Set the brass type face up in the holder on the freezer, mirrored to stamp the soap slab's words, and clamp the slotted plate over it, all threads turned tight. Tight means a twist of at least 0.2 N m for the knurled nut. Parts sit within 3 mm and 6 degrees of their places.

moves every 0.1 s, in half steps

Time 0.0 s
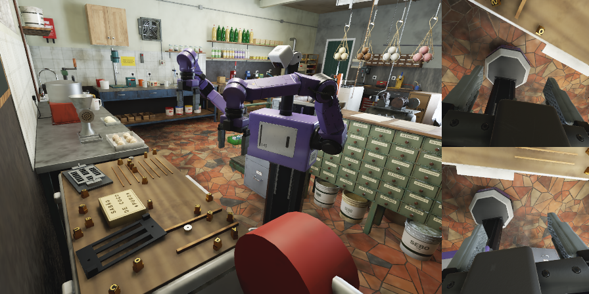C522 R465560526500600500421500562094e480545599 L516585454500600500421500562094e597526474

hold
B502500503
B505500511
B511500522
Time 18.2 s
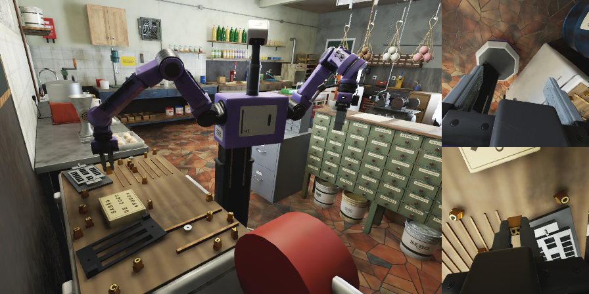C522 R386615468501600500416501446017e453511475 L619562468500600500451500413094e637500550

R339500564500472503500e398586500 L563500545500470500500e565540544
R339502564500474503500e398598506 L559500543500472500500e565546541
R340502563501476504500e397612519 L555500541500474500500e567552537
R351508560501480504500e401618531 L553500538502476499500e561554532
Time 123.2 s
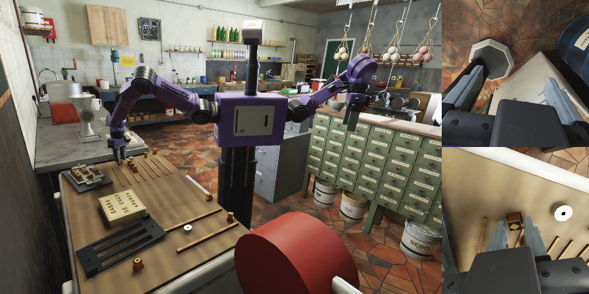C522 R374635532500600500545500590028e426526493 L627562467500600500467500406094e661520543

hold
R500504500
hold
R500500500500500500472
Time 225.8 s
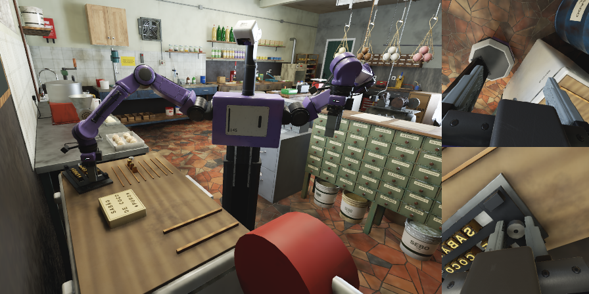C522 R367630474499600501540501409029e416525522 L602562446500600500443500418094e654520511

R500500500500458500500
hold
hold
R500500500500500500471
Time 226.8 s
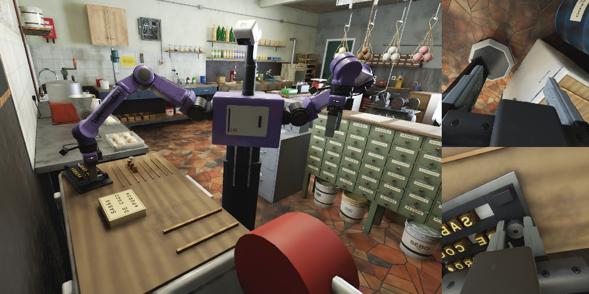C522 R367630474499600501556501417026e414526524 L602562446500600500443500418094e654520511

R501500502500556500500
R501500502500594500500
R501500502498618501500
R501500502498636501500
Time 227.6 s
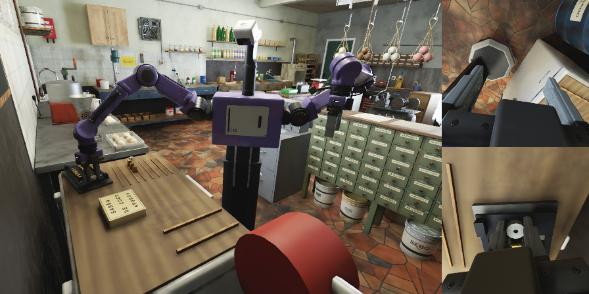C522 R367630474500600500434500425026e422523511 L602562446500600500443500418094e654520511

R500498503500646503500
R500498503501646502500
R500498503501646502500e536506444
R500498503500646503500
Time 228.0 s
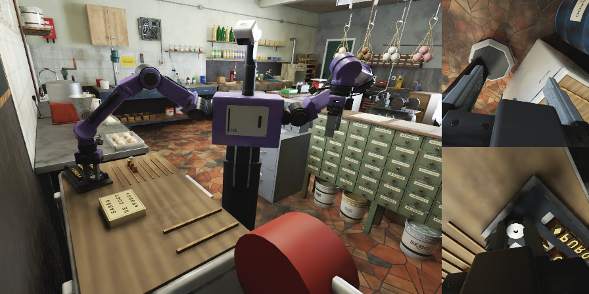C522 R367631474500600500400500497026e426523503 L602562446500600500443500418094e654520511

R500498503500644503500
R501498502500644503500
R501498502500644503500
R501498502500646503500
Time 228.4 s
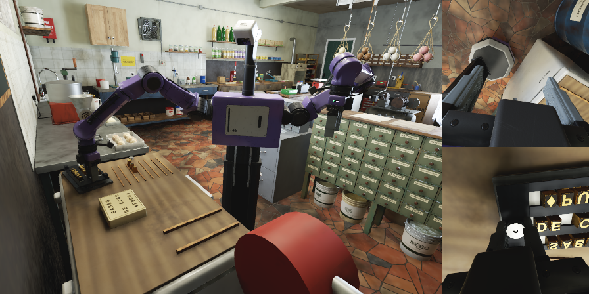C522 R367631474499600500429499570026e431525496 L602562446500600500443500418094e654520511

R501498502498646501500e528518460
R502498503498646501500
R501498502500644500500
R501498502500646500500
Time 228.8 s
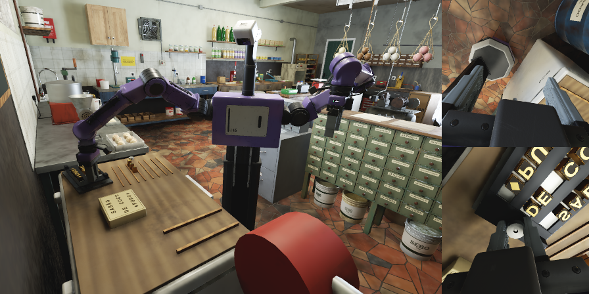C522 R367631474499600500503500600026e435528490 L602562446500600500443500418094e654520511

R501498502498644501500
R501498502498646501500e520520473
R501498502498646501500
R501498502498646501500
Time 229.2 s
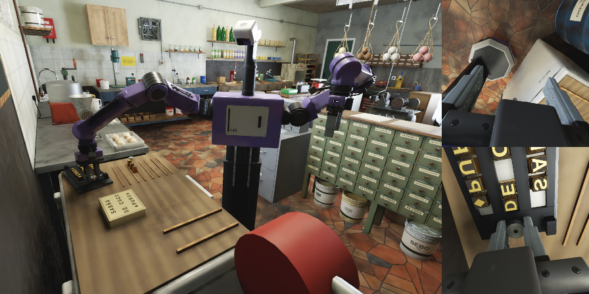C522 R367631474500600500575500566026e438531486 L602562446500600500443500418094e654520511

R501498502500640503500
R501498502500610503500
R501498502500576503510e511510487
R501498502500542503504
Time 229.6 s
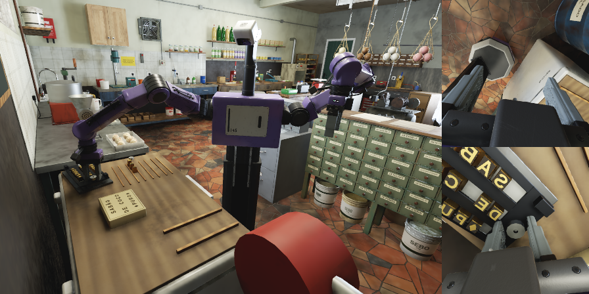C522 R367630475499600501599501512036e439533484 L602562446500600500443500418094e654520511

R500498500500514500500
R500498500500480500500
R499500498500446500500
R500500500500410500500
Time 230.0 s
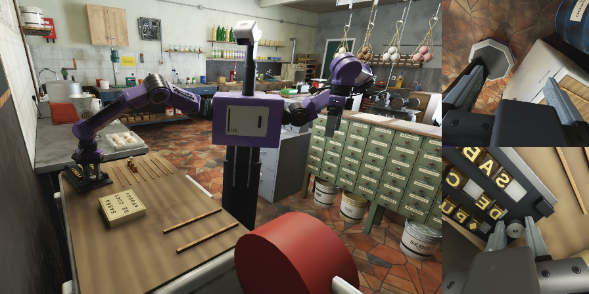C522 R367630474499600500597501524030e440533484 L602562446500600500443500418094e654521511

R500500500502382499500e491490512
R500500500502364499500
R500500500502358499500
R500500500502356499500
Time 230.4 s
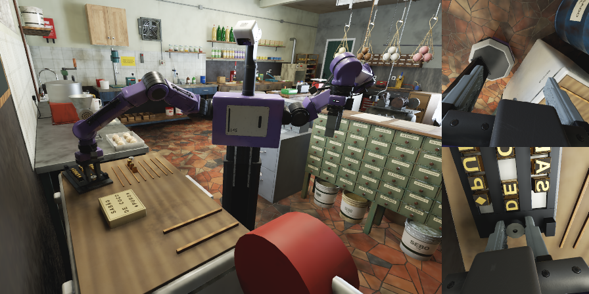C522 R367630474499600501555500583030e438531486 L602562446500600500443500418094e654521511

R500500500502354499500e485482523
R501500502502354499500
R500498500502354499500
R500498500502356499500
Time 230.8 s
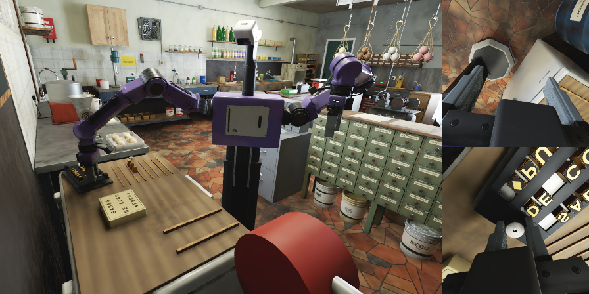C522 R367630475499600501477499597030e435528490 L602562446500600500443500418094e654521511

R500498500500354500500e480482530
R500500500502354499500
R500500500502354499500
R500500500502356499500
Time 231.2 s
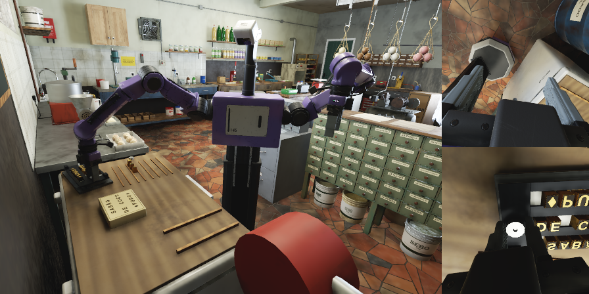C522 R367630475499600501413499550030e431525496 L602562446500600500443500418094e654520511

R500500500502356499500
R500500500502356499500
R500500500502354499500
R500500500500354500500
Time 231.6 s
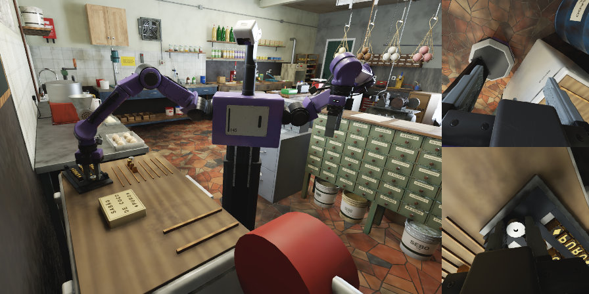C522 R367630475499600501402499481030e427523503 L602562446500600500443500418094e654520511

R500500500500354500500e474496546
R500500500502356499500
R500500500502356499500
R500498500502356499500
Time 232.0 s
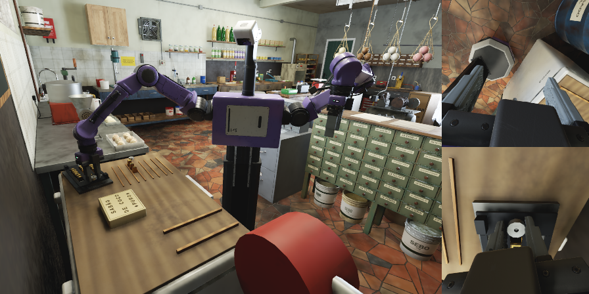C522 R367630475499600501456500410030e422523511 L602562446500600500443500418094e654521511

R500500500502356499500
R500500500502356499500
R500500500500360500500
R500500500500388500500
